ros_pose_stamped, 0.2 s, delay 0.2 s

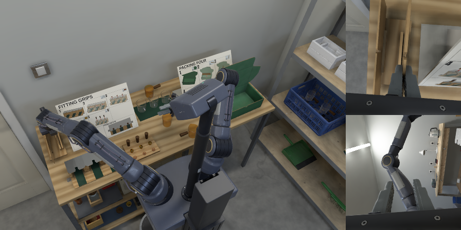R 391 -48 1146, -7 98 21, 2 21 -98, 32. L 621 498 1000, 31 -2 -95, -3 -100 1, 3. Base. Camera -488 423 2323, 54 -34 -77, -48 -88 5
right_pose: {position: {x: 0.3914, y: -0.0482, z: 1.1462}, orientation: {x: -0.628, y: -0.034, z: 0.014, w: 0.777}}
right_gripper: {position: 0.0321}
left_pose: {position: {x: 0.6214, y: 0.4984, z: 1.0003}, orientation: {x: 0.987, y: -0.012, z: 0.158, w: 0.007}}
left_gripper: {position: 0.0033}
base: {forward: 0.0000, left: 0.0000, turn_left: 0.000}

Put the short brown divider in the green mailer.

right_pose: {position: {x: 0.4279, y: 0.0444, z: 1.1453}, orientation: {x: -0.569, y: -0.061, z: 0.017, w: 0.820}}
left_pose: {position: {x: 0.5636, y: 0.5073, z: 1.0800}, orientation: {x: 0.983, y: 0.000, z: 0.165, w: 0.080}}
left_gripper: {position: 0.0000}
base: {forward: 0.0000, left: -0.0001, turn_left: -0.001}
